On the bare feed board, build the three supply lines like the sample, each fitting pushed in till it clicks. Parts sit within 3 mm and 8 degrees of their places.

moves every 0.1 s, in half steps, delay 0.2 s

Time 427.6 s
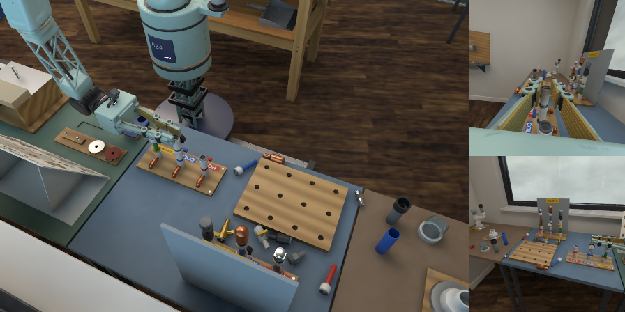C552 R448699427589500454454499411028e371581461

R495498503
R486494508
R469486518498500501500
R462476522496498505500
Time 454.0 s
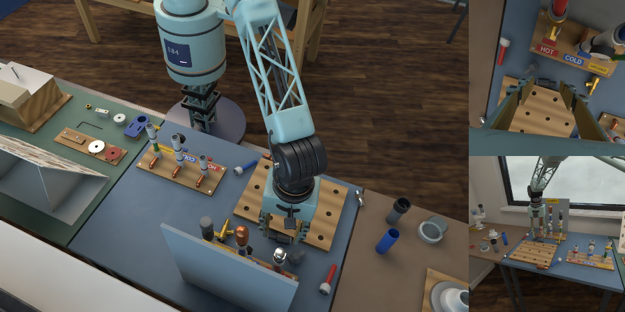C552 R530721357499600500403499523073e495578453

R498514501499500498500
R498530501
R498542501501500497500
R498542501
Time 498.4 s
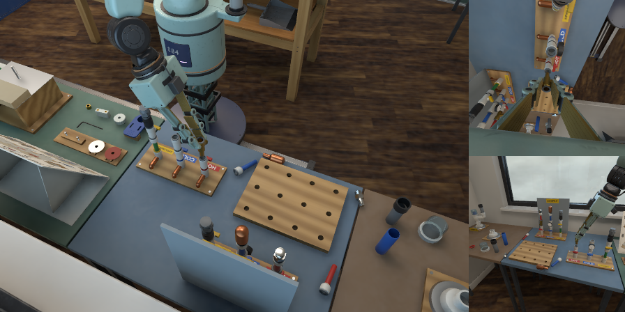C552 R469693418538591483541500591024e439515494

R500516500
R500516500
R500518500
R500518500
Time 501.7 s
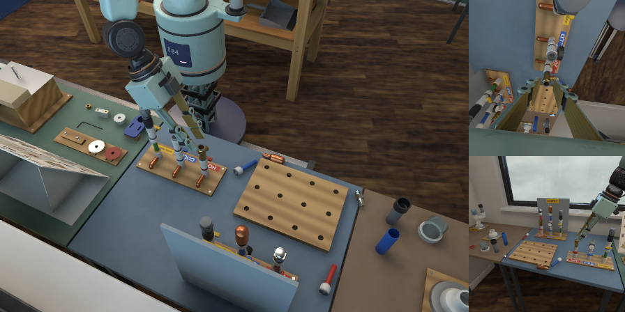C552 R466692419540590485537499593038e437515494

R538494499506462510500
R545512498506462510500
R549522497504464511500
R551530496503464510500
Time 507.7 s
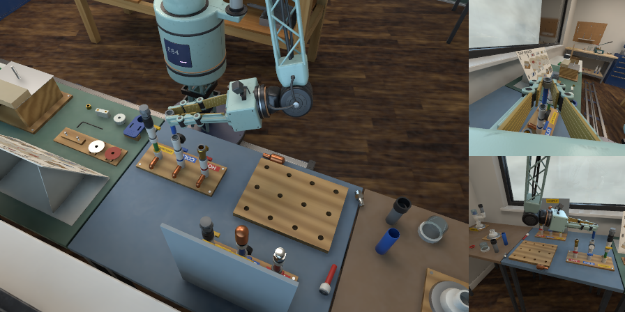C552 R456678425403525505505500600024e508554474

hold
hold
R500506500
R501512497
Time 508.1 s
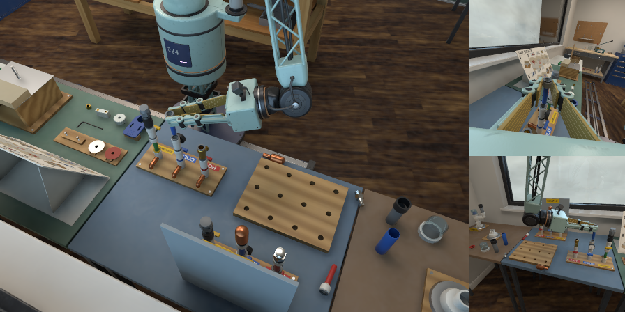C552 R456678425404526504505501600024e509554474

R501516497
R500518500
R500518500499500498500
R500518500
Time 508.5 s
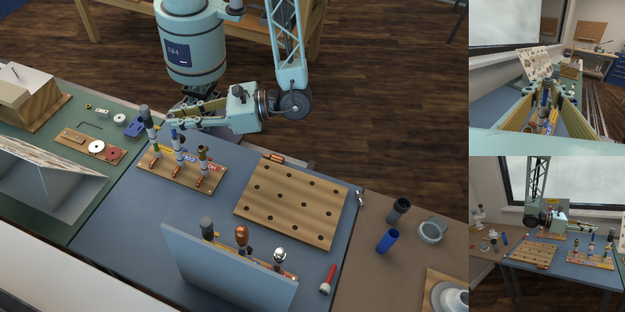C552 R456681425404526505505501600024e509556473

R500518500
R500520500
R500520500501500497500
R498518501
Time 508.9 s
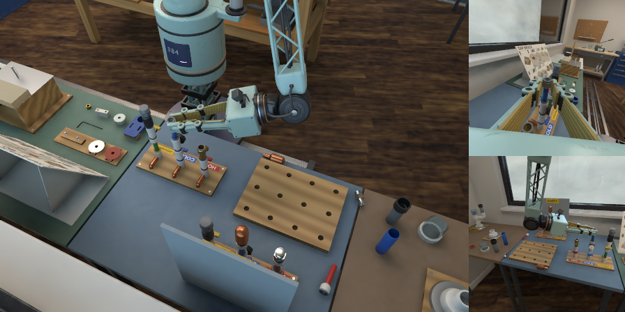C552 R456684425404526505505501600024e510559471

R498516501500500493500
R497520499
R497522499
R497522499500500493500
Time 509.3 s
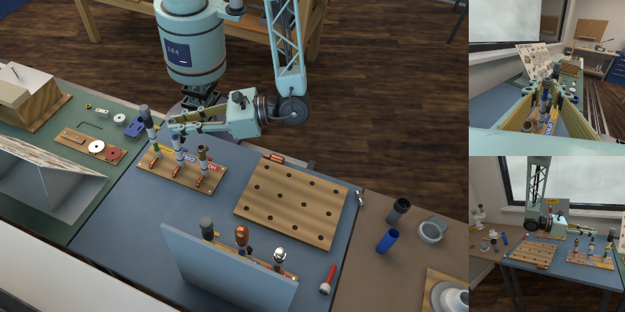C552 R456686425404526505505501600024e510560471

hold
hold
R500514500499500494500
R500508500500500496500
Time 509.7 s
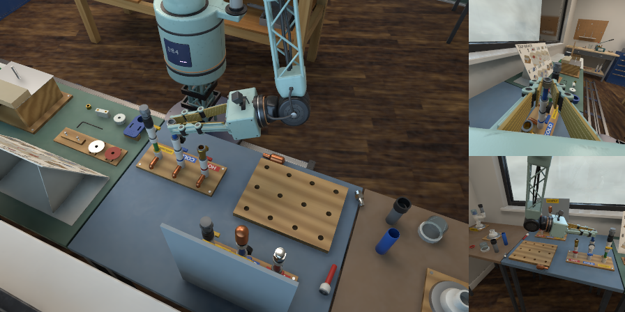C552 R456687425404526505505501600024e510561470

R500502500501500497500
R500498500499500498500
hold
hold
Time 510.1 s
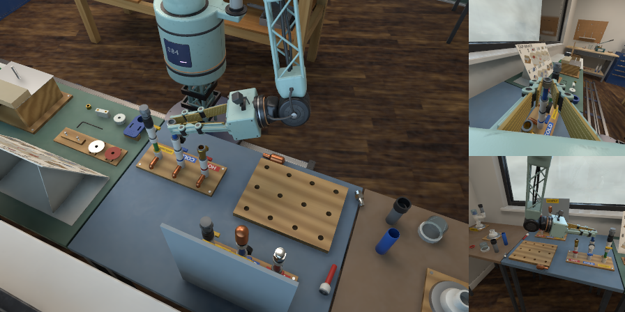C552 R456687425404526505505500600024e510561471

hold
R501500502500500500515
hold
hold
hold
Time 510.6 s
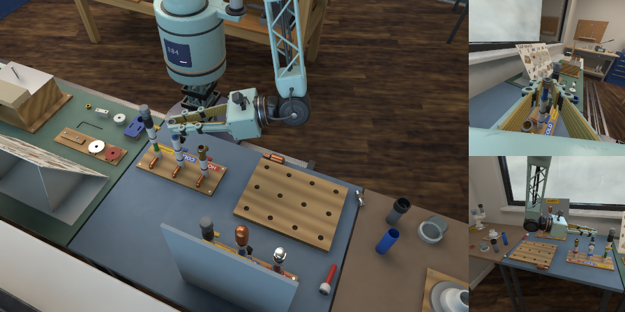C552 R456687425404526504505500600024e510561471

hold
R506496499
R515490498
R536478498
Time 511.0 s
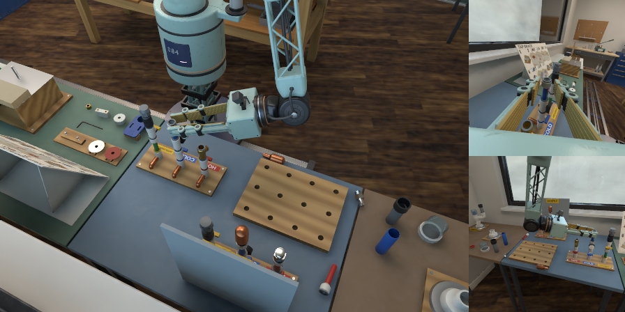C552 R456686425404526504505500600039e510560471

R555468492
R579476464
R592492436501498497500
R595510416506488487500
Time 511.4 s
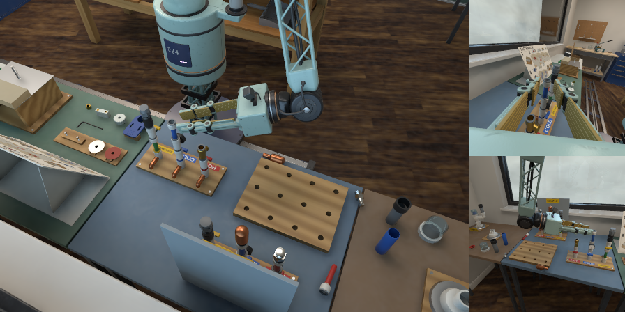C552 R466681424404527504505501600039e513559474

R592516411509476476500
R587522406512468468500
R588528404515464462500
R585530403515460457500
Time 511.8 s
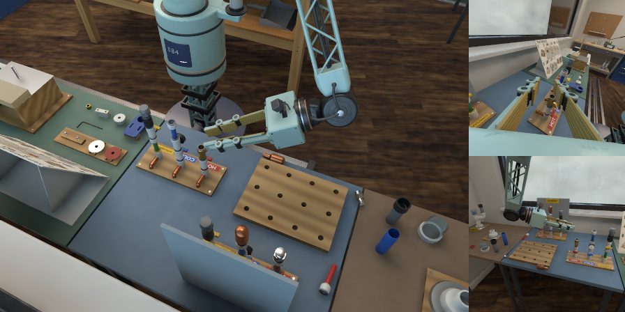C552 R483682409406535500498496600039e520564474

R585532403514458455500
R585534403514458453500
R585534403514458453500
R581534403514458453500
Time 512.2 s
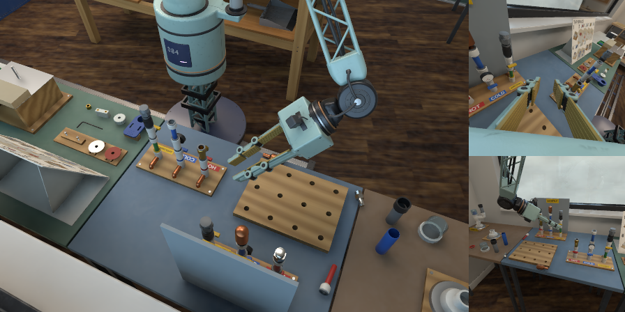C552 R504689386424563483468487594039e519560476

R581536403513458451500
R580538402513458451500
R580538402513460451500
R579542404513462451500
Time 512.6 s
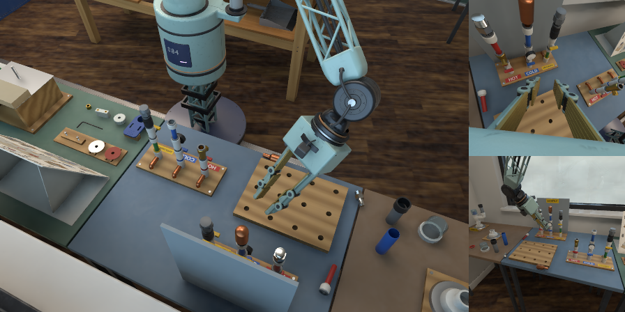C552 R522697366453585476440490580039e513560473

R574542407513462454500
R568542410510466457500
R568544413509470460500
R561544421506476467500
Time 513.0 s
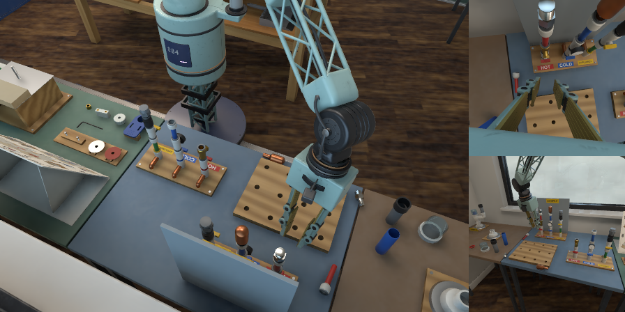C552 R539705347486597480421501561039e506571462

R551544432500484477500
R545542442497490483500
R538542450
R530542460496498493500
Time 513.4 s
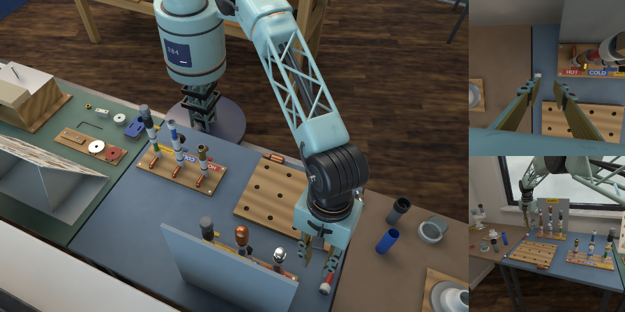C552 R551713332506599486414512550039e502595449

R521536472
R511528482
R505516493
R501506497
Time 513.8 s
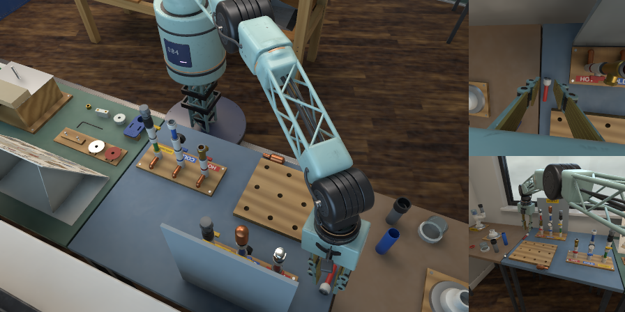C552 R556720325509599486414515548039e504617445

hold
R499498498500500500500
R500500500
hold
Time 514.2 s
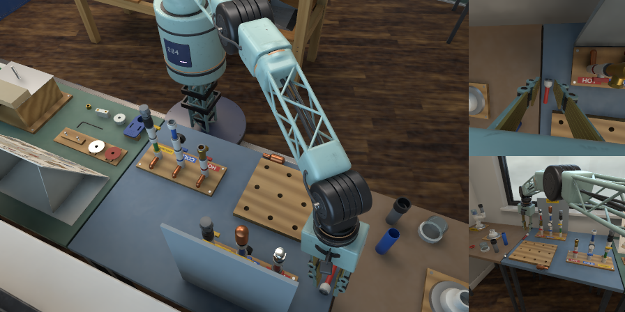C552 R557722324510598485414516548039e504618444

R500502500
R501514497
R501528497
R501540497500498500500
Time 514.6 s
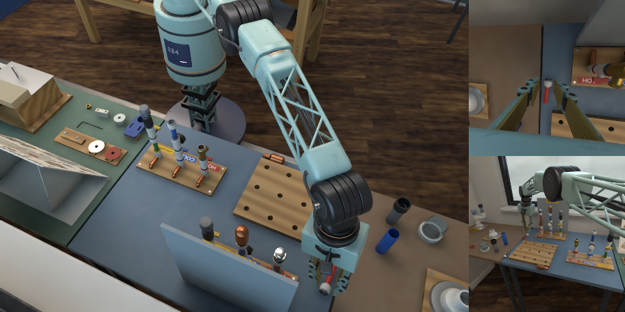C552 R557722324510598485414516548039e504619444

R502542499
R501538497
R502526499
R500518500
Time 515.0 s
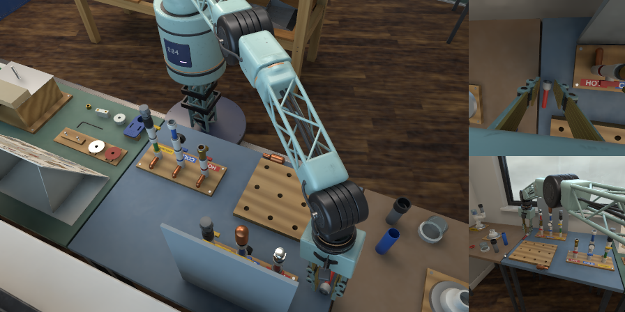C552 R557731324510598486413515547039e504626443

R500512500
hold
hold
R500498500498500501461
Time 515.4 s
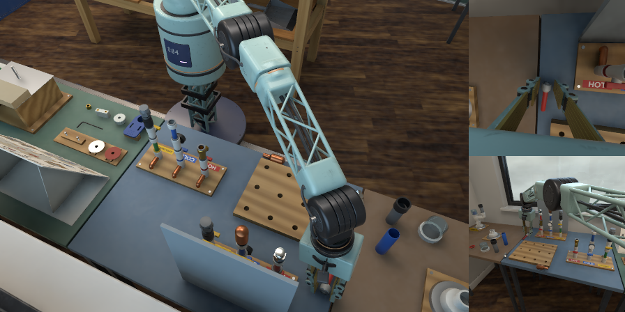C552 R557734323510598485413516547039e504629443

hold
hold
R500502500
hold
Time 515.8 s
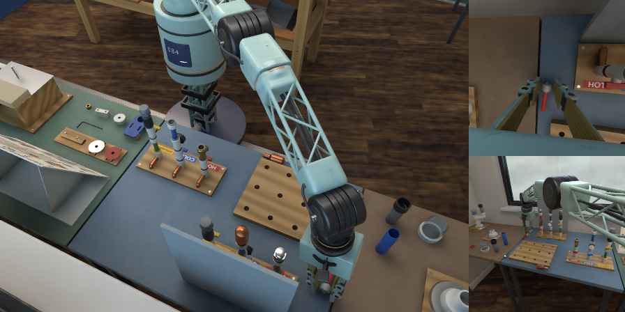C552 R557734323509598485413516547036e505627443

hold
hold
hold
R500494500
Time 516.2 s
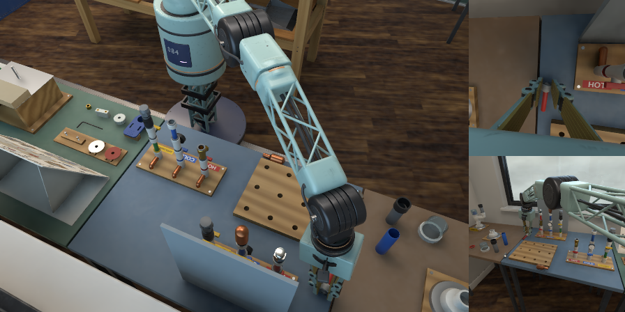C552 R557734323509598485413516547025e505627443

R500484500
R499458503498502504500
R494440506495504507500
R485436518492508514500
R475450528489510518500
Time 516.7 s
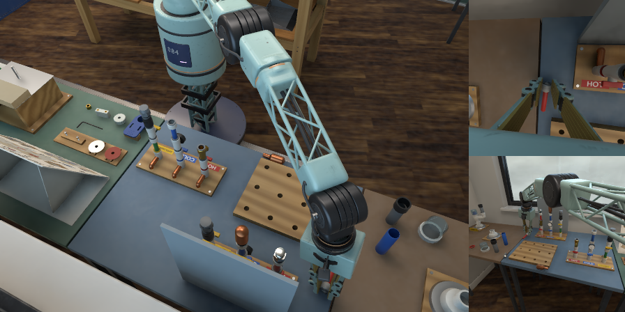C552 R557731323509598484413516548025e505623444

R471458535489512520500
R466454540490512522500
R457454550489514525500
R445448561486516529500
